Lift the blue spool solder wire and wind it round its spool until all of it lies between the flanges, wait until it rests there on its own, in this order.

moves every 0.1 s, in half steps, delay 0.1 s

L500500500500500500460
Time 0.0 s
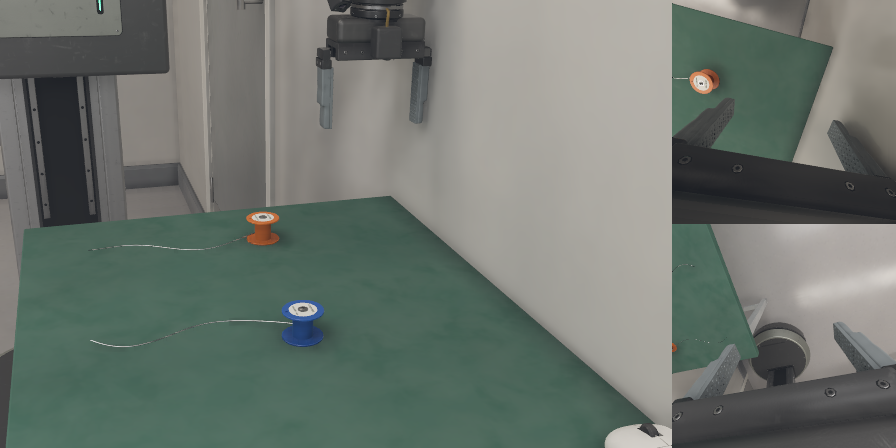C522 R388529418500600500406500467110e344461463 L513562488500600500594500533110e453485492

L499500487498492499460
L497502467494480498460e497480508
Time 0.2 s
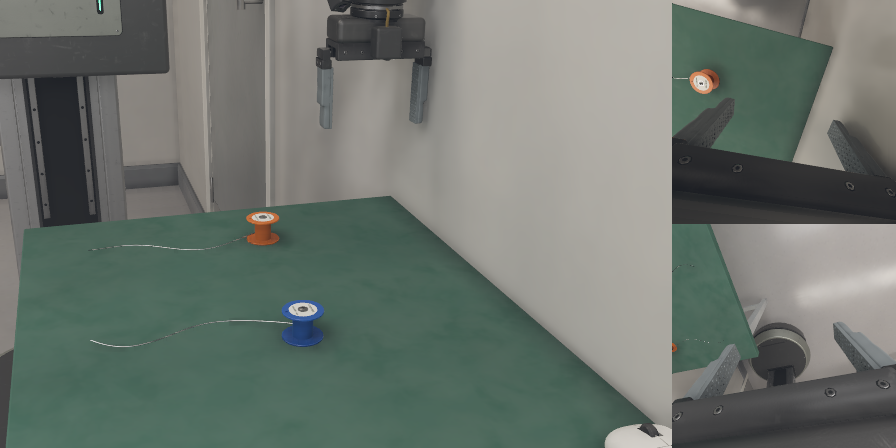C522 R388529418500600500406500467110e344461463 L513562488500600500594500533109e453485492

L492502440491468499460e497462515
L489504414488462500471e504452519
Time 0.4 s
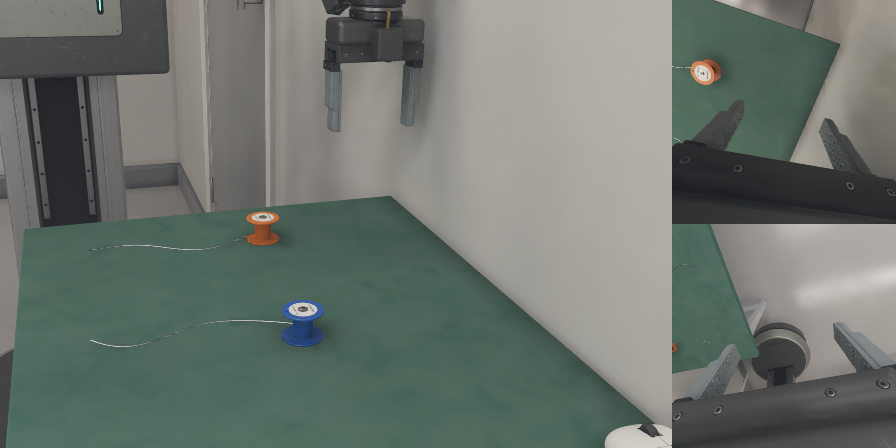C522 R388529418500600500406500467110e344461463 L513562484500600498591500541081e453484493

L486504398488460500500e507456519
L483506391488460500500e510476511
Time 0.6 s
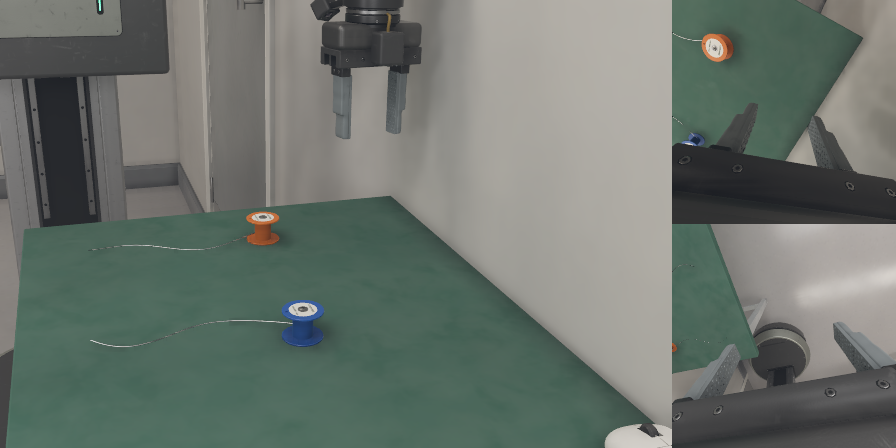C522 R388529418500600500406500467110e344461463 L511563475501600495585502553059e453479494

L480508391487460501500e508496503
L479510393487460501500e509510497
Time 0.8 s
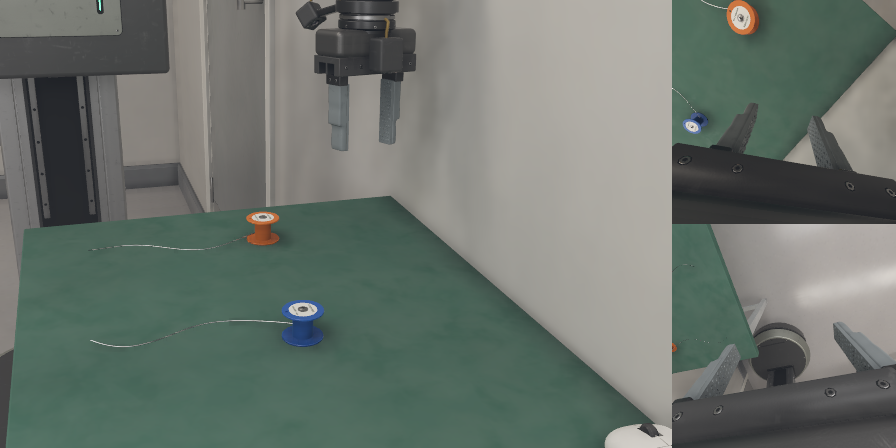C522 R388529418500600500406500467110e344461463 L510563465502600491577504563059e454476496

L478512395487460501500
L473514394486460503500
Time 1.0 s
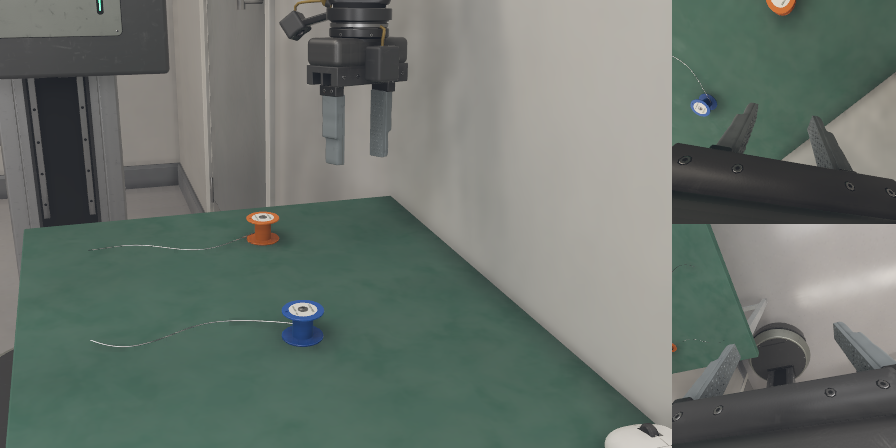C522 R388529418500600500406500467110e344461463 L508564455503599488568507573059e455477496

L470516397486460503500
L468516395485460505500
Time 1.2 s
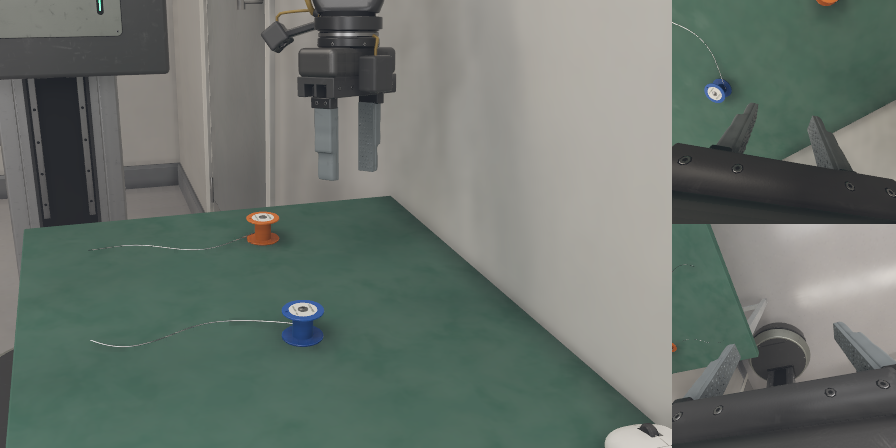C522 R388529418500600500406500467110e344461463 L505565445503599484558511581059e456479495

L465518396487462506500e514542485
L462522401486462507500e512554482
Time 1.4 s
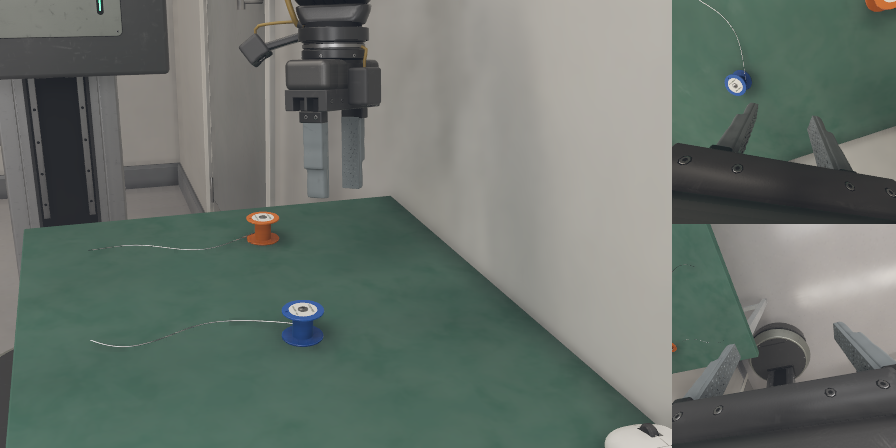C522 R388529418500600500406500467110e344461463 L502567434505598480546515587059e457481494

L456526407486462507500e506562480
L455528416486462507500e502564482
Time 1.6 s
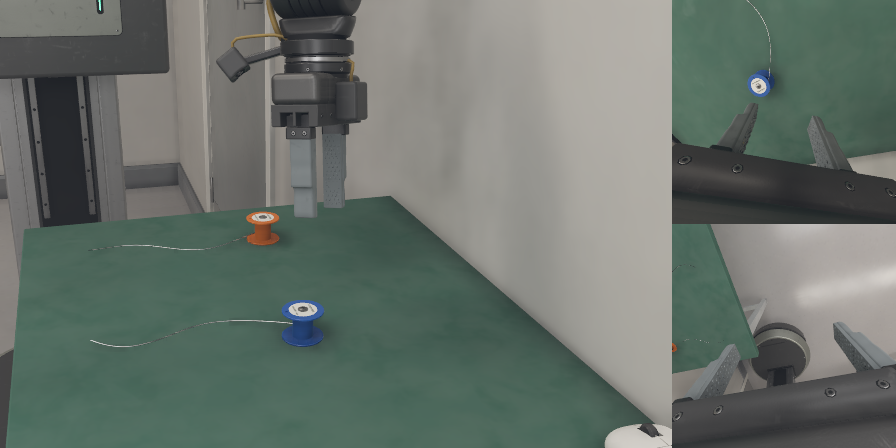C522 R388529418500600500406500467110e344461463 L498569425505597477534520592059e459486492

L456526428486464507500e498558484
L459526442487466508500
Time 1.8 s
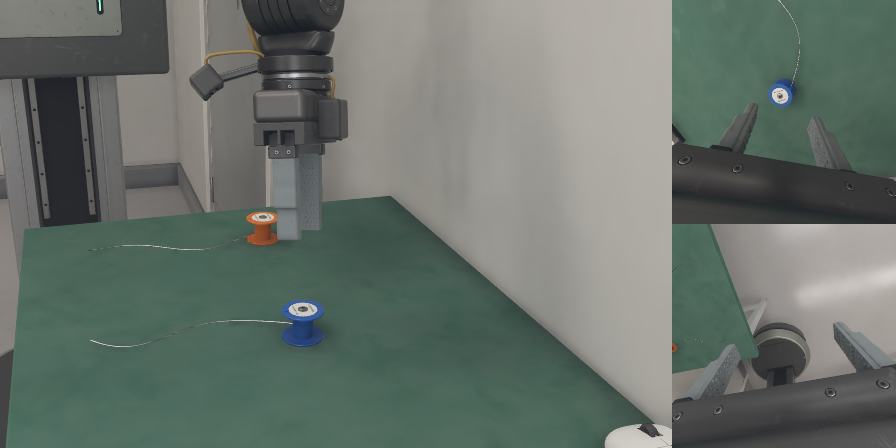C522 R388529418500600500406500467110e344461463 L493571417506596473521525594059e460492490

L465522458487468508500
L472518470488468507500
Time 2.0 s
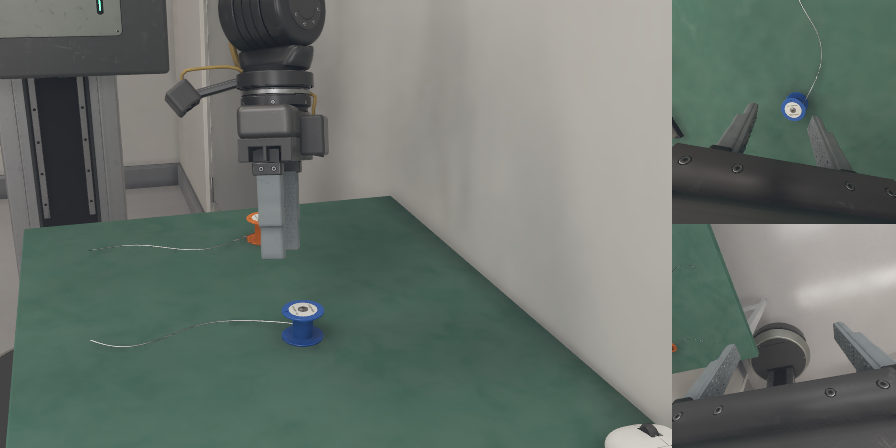C522 R388529418500600500406500467110e344461463 L490574412506595470510529595059e460497489

L482512484491476506500
hold
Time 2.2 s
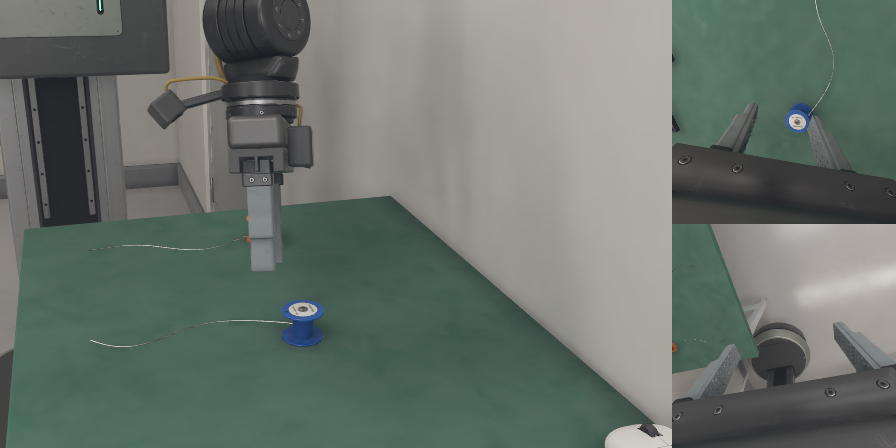C522 R388529418500600500406500467110e344461463 L487575409507594468499532595059e458498489

L498500499
hold
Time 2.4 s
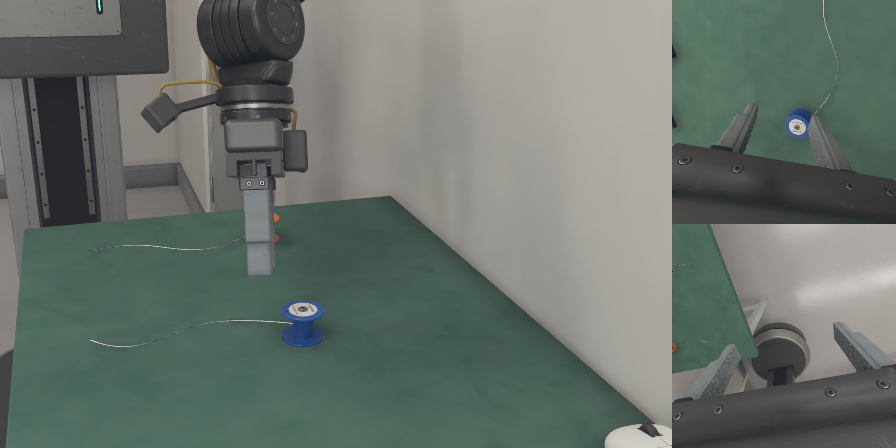C522 R388529418500600500406500467110e344461463 L486576409507594467496534594059e457499489

hold
Le497512498
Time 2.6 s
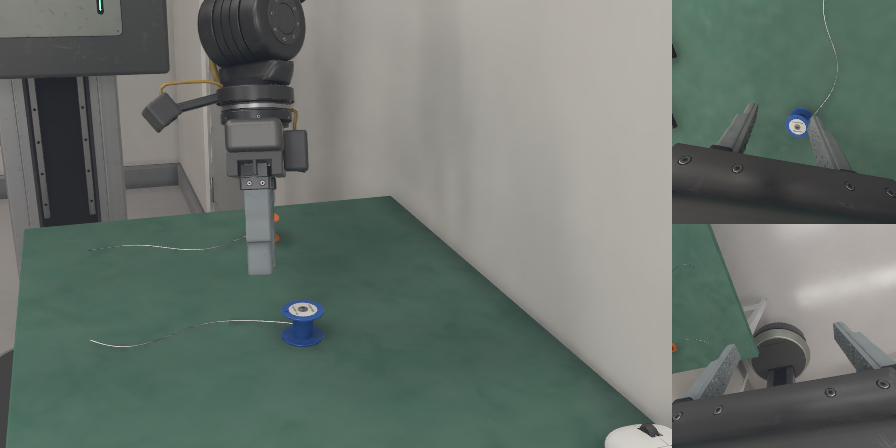C522 R388529418500600500406500467110e344461463 L487576409507594467496534594059e457499489

hold
Le499528494
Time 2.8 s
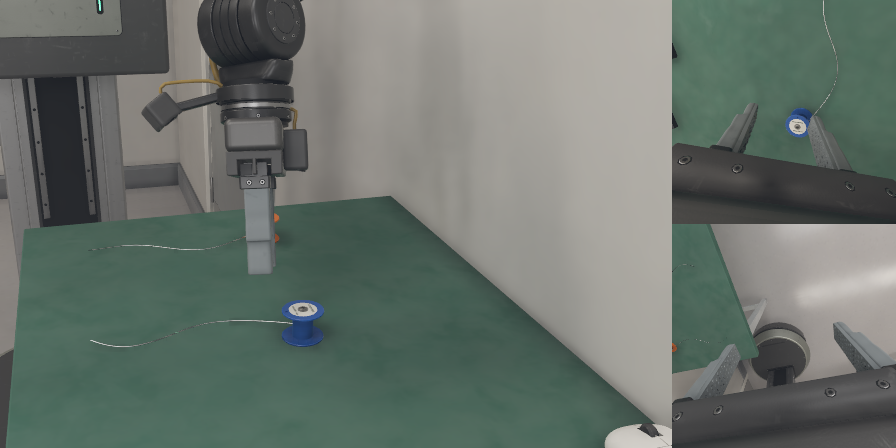C522 R388529418500600500406500467110e344461463 L486576409507594467496534594059e456499489

Le503532495
Le506542494
Le509550494
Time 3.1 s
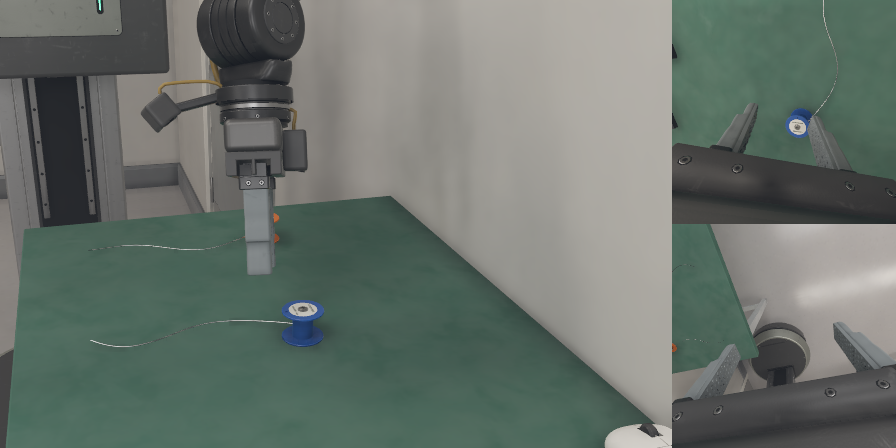C522 R388529418500600500406500467110e344461463 L486576409507594467496534594059e456500488

Le514560493
Le519566493
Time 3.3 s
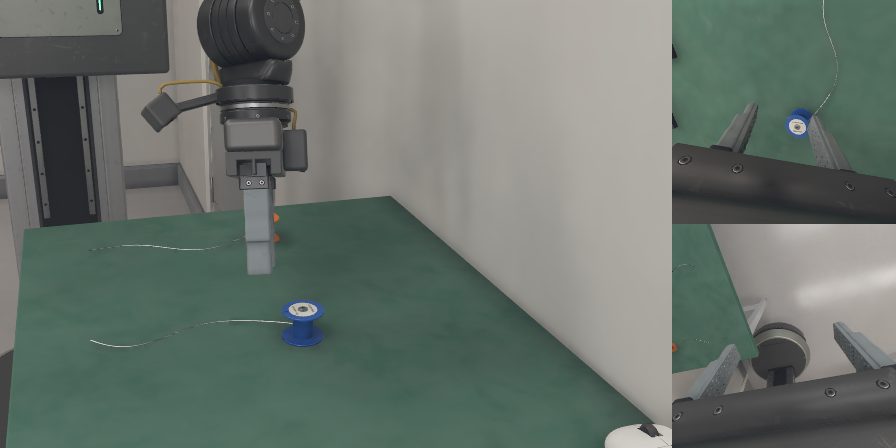C522 R388529418500600500406500467110e344461463 L487576408507594466496534594059e456500488

Le518560495
L488514511506500502500e511538498
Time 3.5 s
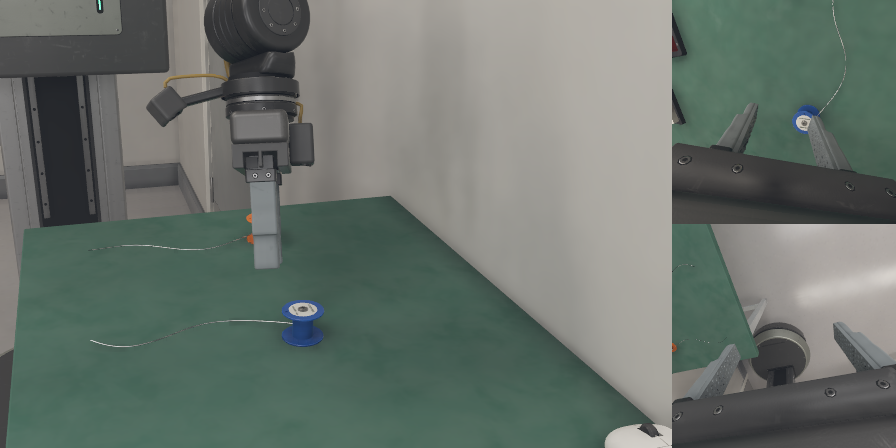C522 R388529418500600500406500467110e344461463 L488575408508593465496535593059e458505488

L496502502e508522498
Le504516501
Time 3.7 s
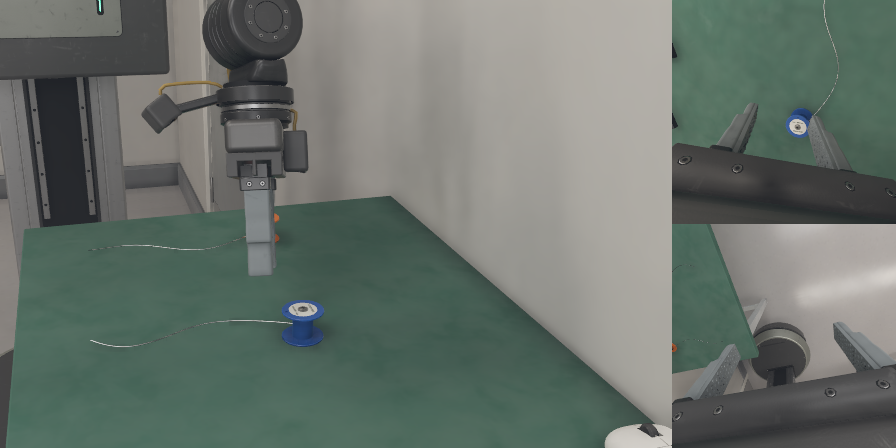C522 R388529418500600500406500467110e344461463 L487576408507594466496534594059e459509487

hold
Le500512500
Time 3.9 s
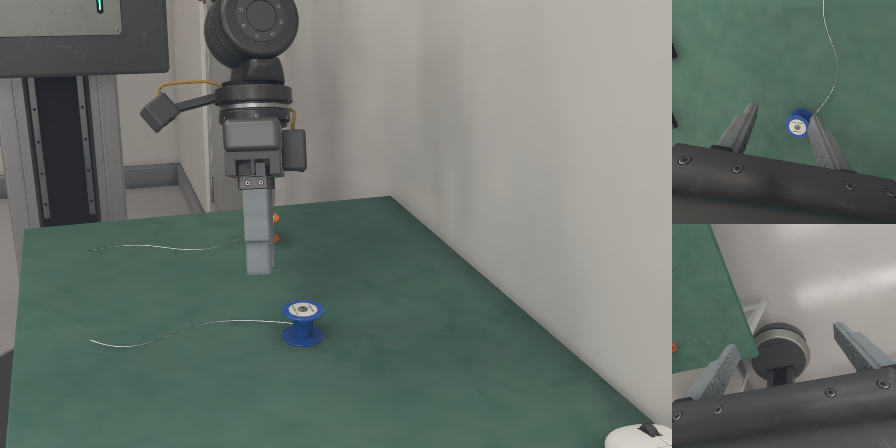C522 R388529418500600500406500467110e344461463 L486576409507594466496534594059e459511487

hold
Le494516498
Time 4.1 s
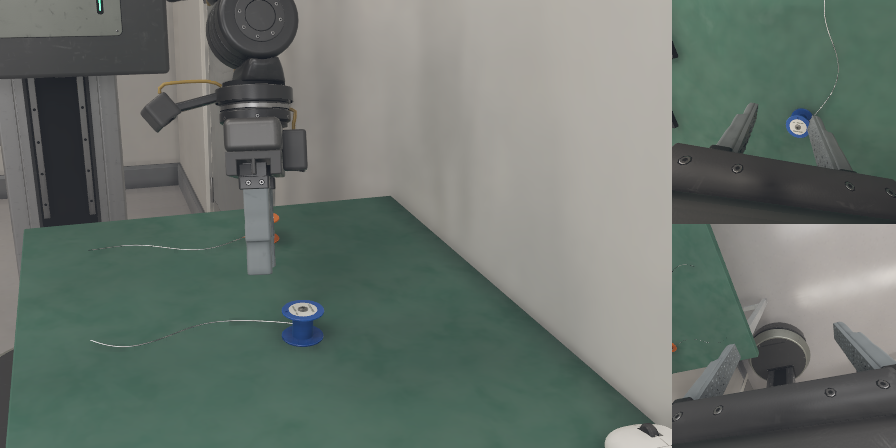C522 R388529418500600500406500467110e344461463 L486576408507594466496534594059e459512487

Le489518498
Le485526497
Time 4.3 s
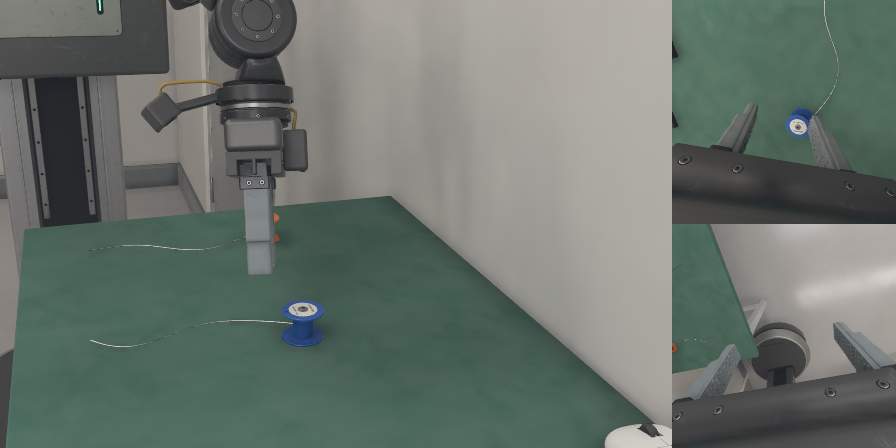C522 R388529418500600500406500467110e344461463 L487576408507594466496534594059e459513487

L500500500e485526497
Le486530500
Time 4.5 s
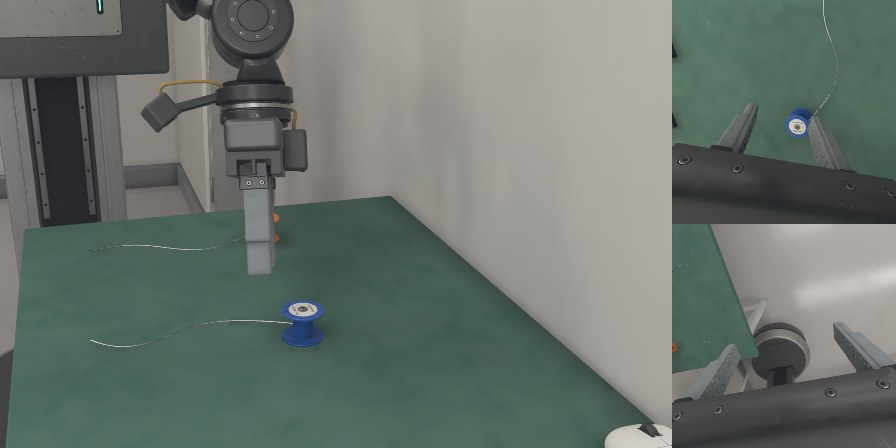C522 R388529418500600500406500467110e344461463 L486576409507594467496534594059e458515487

Le488530500
Le492534505
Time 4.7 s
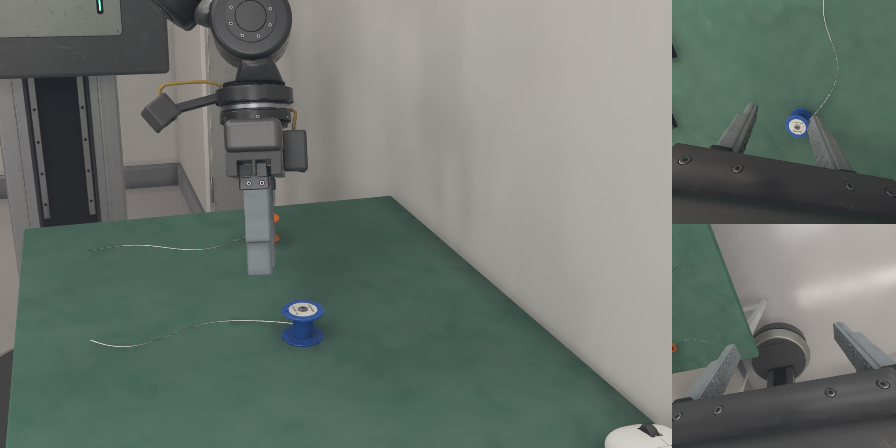C522 R388529418500600500406500467110e344461463 L487576409507594467496534594059e456518487

Le495538504
Le496540502
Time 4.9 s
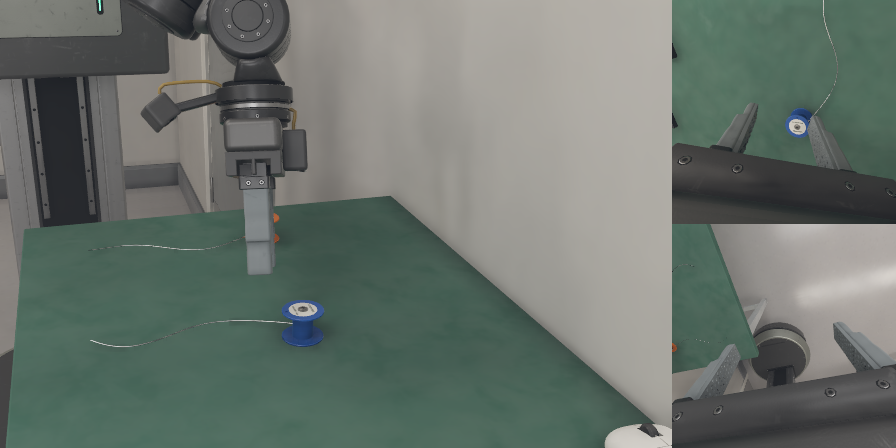C522 R388529418500600500406500467110e344461463 L487576409507594467496534594059e456521487

Le498538503
hold
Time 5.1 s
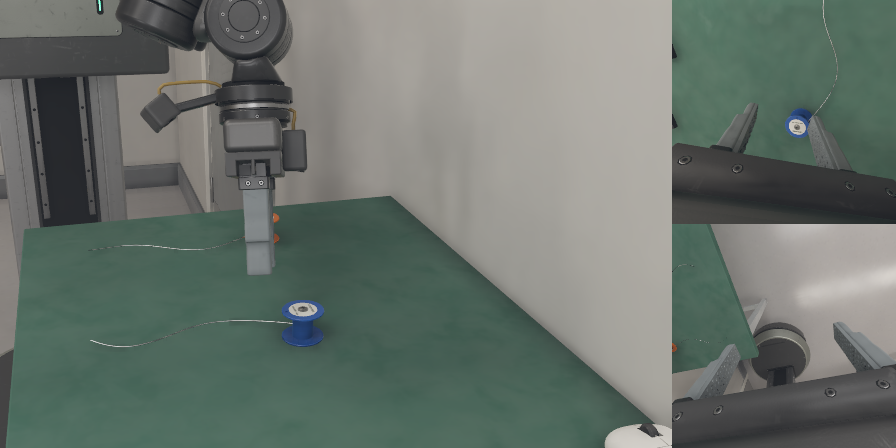C522 R388529418500600500406500467110e344461463 L486576409507594467496534594059e455525487

hold
hold
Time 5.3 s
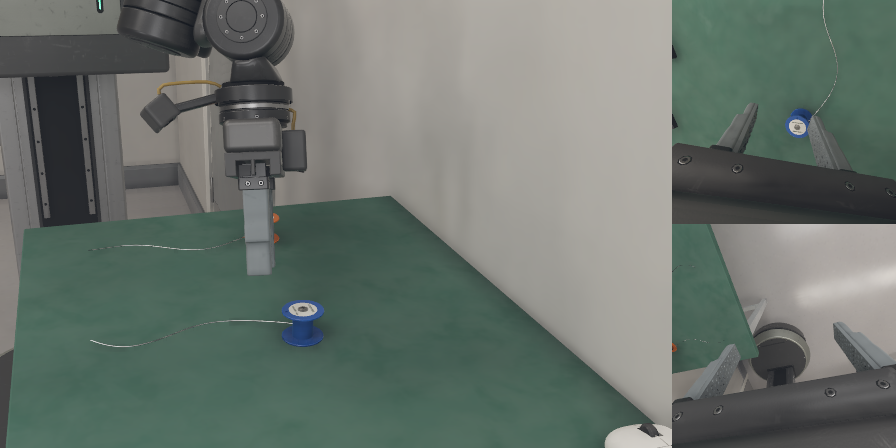C522 R388529418500600500406500467110e344461463 L486576408507594466496534594059e455527488

hold
L490508515509500501470
L480518527517500504500
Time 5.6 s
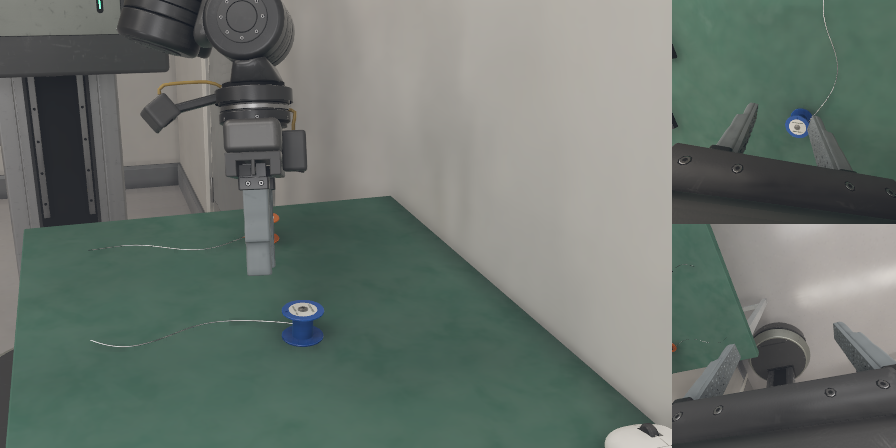C522 R388529418500600500406500467110e344461463 L486576408507594466496534594059e455527488

L473526535523500505500
L474530533523500505500
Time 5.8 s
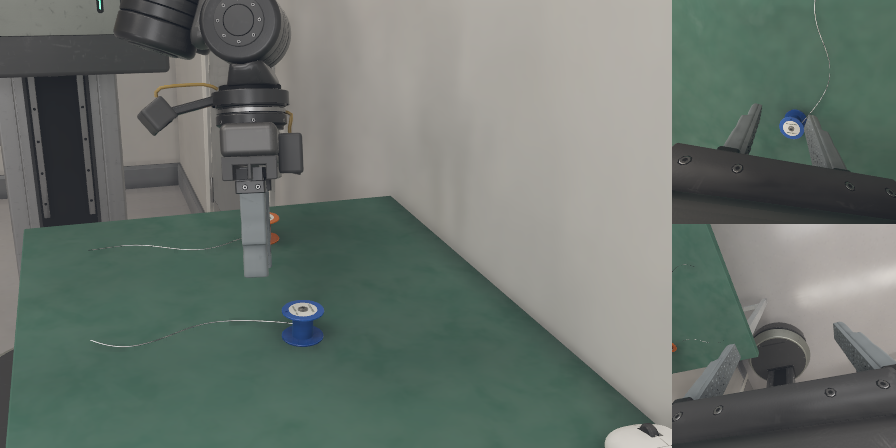C522 R388529418500600500406500467110e344461463 L485577411507596471496529596044e455526487

L476536530523500505500e503488499
L481540526523500505500e503498499
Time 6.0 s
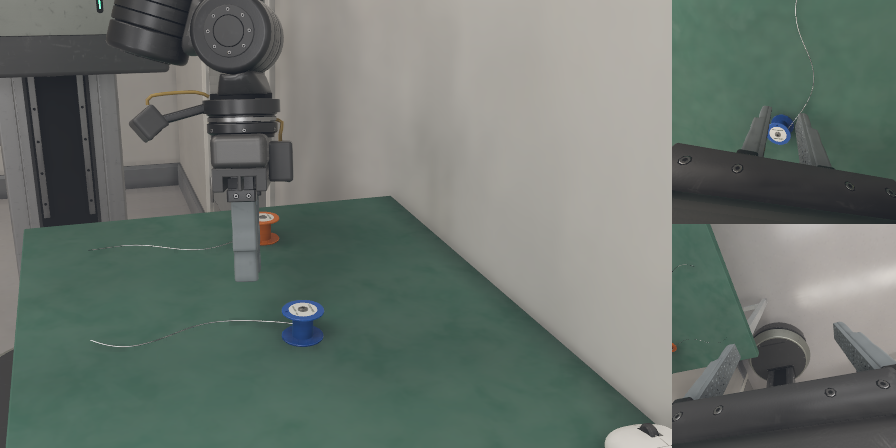C522 R388529418500600500406500467110e344461463 L482580414505598479495522598029e455523487

L484542521523500505500e504506501
L490538515520500506500e509504501
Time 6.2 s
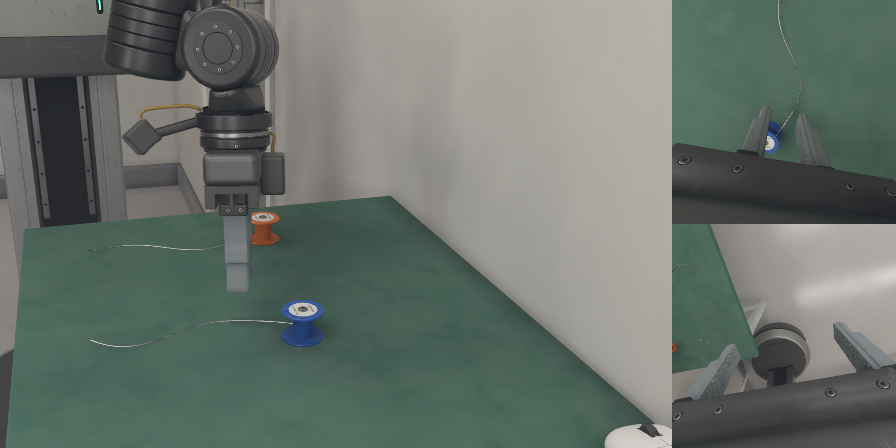C522 R388529418500600500406500467110e344461463 L480584417503599486495514599029e455523487

L493532507518500505500e513510502
L498524503514500504500e511510502
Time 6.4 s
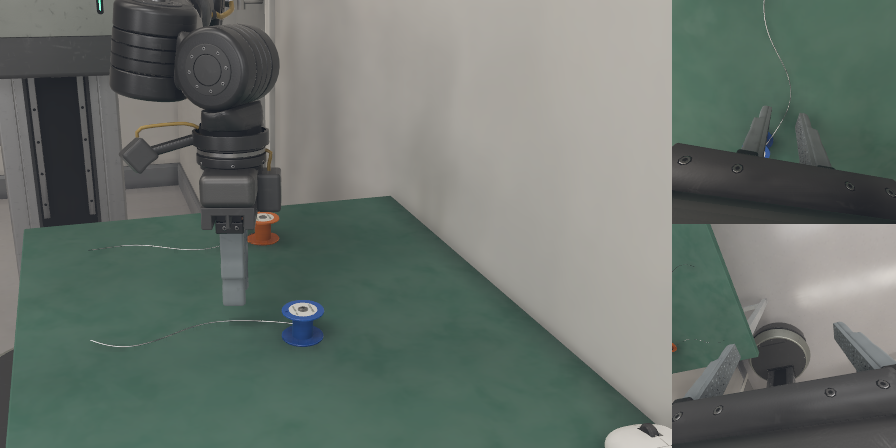C522 R388529418500600500406500467110e344461463 L479588418502600494495507600029e456524487

L501514503508500503500e506508502
Le504504501
